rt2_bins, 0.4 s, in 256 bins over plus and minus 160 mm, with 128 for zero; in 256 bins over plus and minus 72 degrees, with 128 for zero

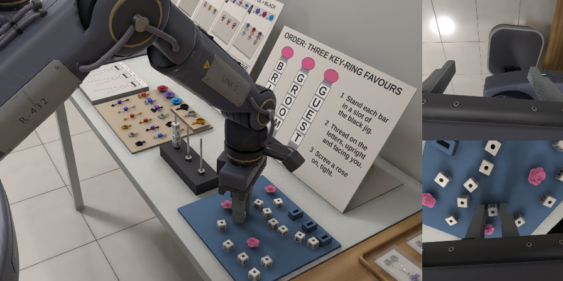R 557 -91 24, -1 0 -100, -76 -64 1, 20. L 262 217 230, 0 0 -100, 0 -100 0, 110. Base. Camera 230 -654 615, 35 75 -56, 91 -42 0

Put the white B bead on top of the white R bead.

0 128 128 127 128 127 128 238 128 128 128 128 128 128 0 128 128 128
